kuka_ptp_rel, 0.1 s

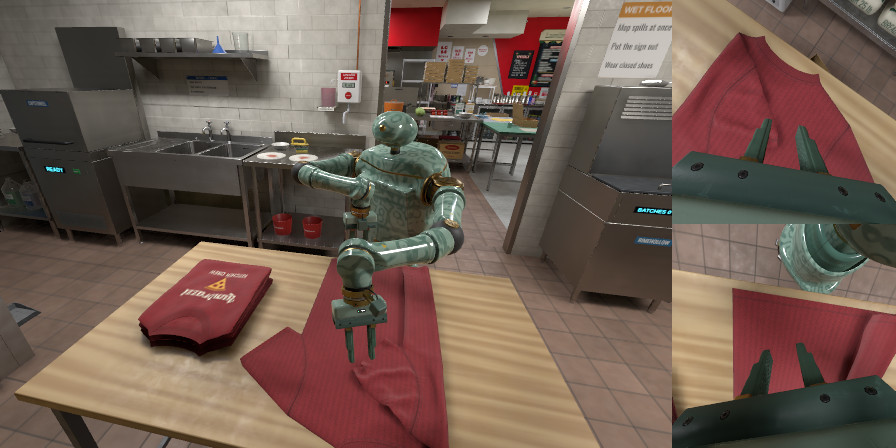R joints 106 -2 -89 104 -122 109 -172, 356 88 922, 0 1 -100, -89 45 1, 34. L joints 99 40 -77 51 97 -111 108, 675 464 926, 14 32 -94, 89 -45 -2, 34. Torso joints 231. Base. Camera 1011 801 1467, -55 -71 -43, -80 60 2

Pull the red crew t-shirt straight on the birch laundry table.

R: PTP_REL {A1 0.01, A2 -0.11, A3 -0.03, A4 -0.14, A5 0.01, A6 0.01, A7 -0.04}
L: PTP_REL {A1 -0.03, A2 0.00, A3 0.02, A4 -0.13, A5 -0.04, A6 0.11, A7 -0.16}
SET_base({forward 0.0, left 1.3, turn_left -0.39})
